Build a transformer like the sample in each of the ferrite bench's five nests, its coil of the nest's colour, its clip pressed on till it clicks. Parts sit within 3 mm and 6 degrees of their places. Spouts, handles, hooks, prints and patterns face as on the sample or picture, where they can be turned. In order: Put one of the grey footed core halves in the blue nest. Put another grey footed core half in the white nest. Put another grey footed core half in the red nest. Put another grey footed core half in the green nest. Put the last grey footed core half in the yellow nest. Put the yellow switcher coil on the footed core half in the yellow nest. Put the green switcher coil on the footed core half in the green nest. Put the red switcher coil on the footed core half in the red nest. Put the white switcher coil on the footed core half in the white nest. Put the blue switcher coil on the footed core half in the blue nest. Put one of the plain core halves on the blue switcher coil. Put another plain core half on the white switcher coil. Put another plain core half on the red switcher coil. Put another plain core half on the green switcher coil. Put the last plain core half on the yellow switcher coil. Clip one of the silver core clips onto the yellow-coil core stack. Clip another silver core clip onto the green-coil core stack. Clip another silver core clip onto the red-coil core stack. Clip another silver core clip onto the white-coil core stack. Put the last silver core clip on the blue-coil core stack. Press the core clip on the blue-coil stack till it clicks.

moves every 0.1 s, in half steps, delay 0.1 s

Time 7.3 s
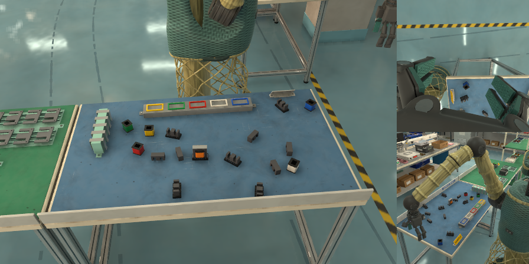C544 R679671564499600501476500403112e585550606

B502500496
B499500489
B499500480
R498500498 B500500471
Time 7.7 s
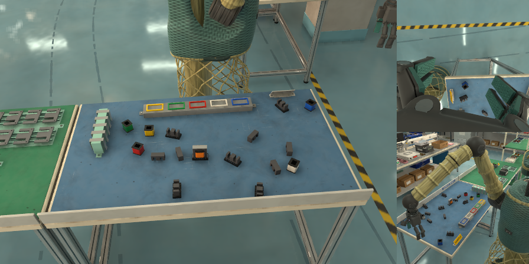C544 R675671559500600500473500404112e583550604

R498500498 B500500462
B499500455
R498498500 B499500449
R496498500 B500500442
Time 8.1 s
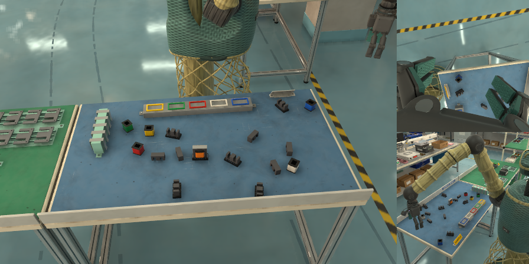C544 R656671539500600500461500408112e571550596

B500500436
B500500431
R498498500 B500500428
B500500424
